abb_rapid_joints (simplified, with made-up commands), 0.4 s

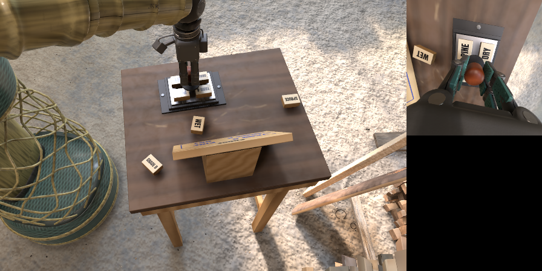R joints 122 5 53 96 -56 -59 57, 694 137 82, -1 -1 -100, -21 98 -1, 33. Torso joints 599. Base. Camera 842 -423 753, -10 48 -87, 98 18 -1
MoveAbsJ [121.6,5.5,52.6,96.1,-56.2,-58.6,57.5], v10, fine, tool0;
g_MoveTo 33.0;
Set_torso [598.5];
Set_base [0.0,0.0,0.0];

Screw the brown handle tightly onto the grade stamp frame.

MoveAbsJ [127.7,-0.4,43.9,95.7,-44.9,-51.4,104.4], v100, fine, tool0;
g_MoveTo 24.3;
